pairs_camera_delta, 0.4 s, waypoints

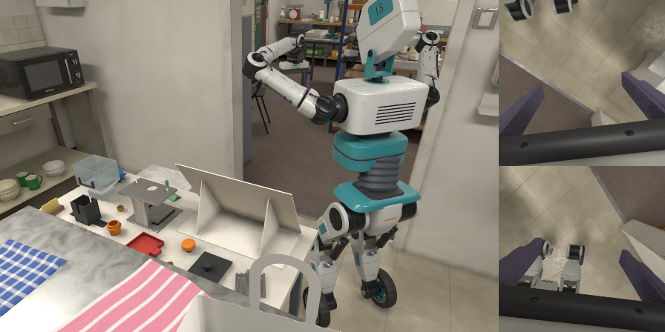R 526 -419 1695, 0 88 48, 95 -15 28, 128. L 202 -326 1590, 0 88 48, -95 15 -28, 128. Base. Camera 810, 0 -88 -48

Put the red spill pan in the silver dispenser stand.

R: position x=+0 y=+0 z=-1 rotation rx=+0.1 ry=+0.0 rz=+0.0 | L: position x=+1 y=+0 z=+0 rotation rx=+0.1 ry=+0.0 rz=+0.0 | base forward=+8 left=+0 turn_left=+1.3
